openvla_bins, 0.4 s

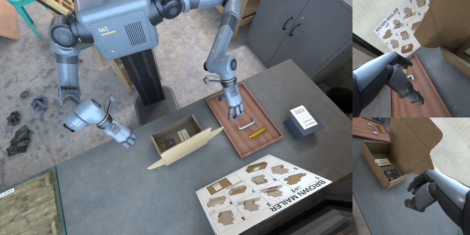R -215 89 762, 6 38 92, 79 55 -28, 23, tips 17 27 123, 25 67 125, 6 67 125, -14 67 121. L 245 -45 806, 7 39 92, -44 -82 37, 94, tips 17 9 123, 28 -100 125, 6 -103 125, -18 -102 121. Base. Camera 1690, -7 -38 -92

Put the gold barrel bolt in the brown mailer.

128 128 128 128 128 128 63 128 128 128 128 128 128 128 128 128 128 128 128 205 166 115 128 126 126 250 128 128 128 128 128 128 128 128 128 128 128 128 128 128 128
